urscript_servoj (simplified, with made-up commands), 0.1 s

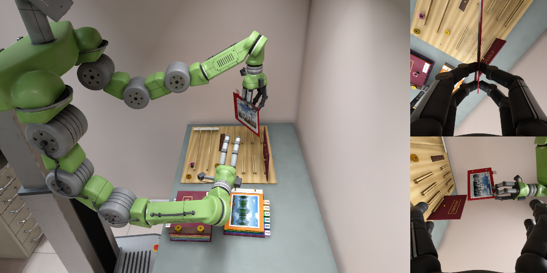R joints 14 -9 41 70 119 -102 -44, 557 -57 245, 34 94 -3, 4 2 100, 126, tips 18 -88 138, 18 88 138, -18 88 138, -18 -88 138. L joints -2 54 42 20 115 154 -39, 676 173 315, 1 -1 -100, 92 40 1, 0, tips 18 7 146, 18 -6 146, -18 -6 146, -18 6 146. Torso joints 686. Base. Camera 465 -847 904, 0 82 -57, 100 -5 -7
right: servoj([0.2393, -0.1499, 0.7162, 1.2225, 2.0736, -1.7798, -0.7713])
right: rq_move(0)
right: set_thumb([0.018, -0.088, 0.138])
right: set_index([0.018, 0.088, 0.138])
right: set_middle([-0.018, 0.088, 0.138])
right: set_ring([-0.018, -0.088, 0.138])
left: servoj([-0.0379, 0.9409, 0.7356, 0.3511, 2.0101, 2.6902, -0.6867])
left: rq_move(255)
left: set_thumb([0.018, 0.007, 0.146])
left: set_index([0.018, -0.006, 0.146])
left: set_middle([-0.018, -0.006, 0.146])
left: set_ring([-0.018, 0.006, 0.146])
set_torso([0.686])
set_base([0.000, 0.000, 0.0000])

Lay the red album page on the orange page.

right: servoj([0.2435, -0.1220, 0.6903, 1.2076, 2.1244, -1.8090, -0.7969])
right: set_thumb([0.018, -0.088, 0.137])
right: set_middle([-0.018, 0.089, 0.137])
right: set_ring([-0.018, -0.088, 0.137])
left: servoj([-0.1066, 0.9338, 0.7676, 0.3177, 2.0135, 2.6844, -0.4581])
left: set_thumb([0.018, -0.005, 0.140])
left: set_index([0.018, 0.013, 0.136])
left: set_middle([-0.018, 0.012, 0.137])
left: set_ring([-0.018, -0.014, 0.136])
set_base([0.000, 0.000, -0.0001])
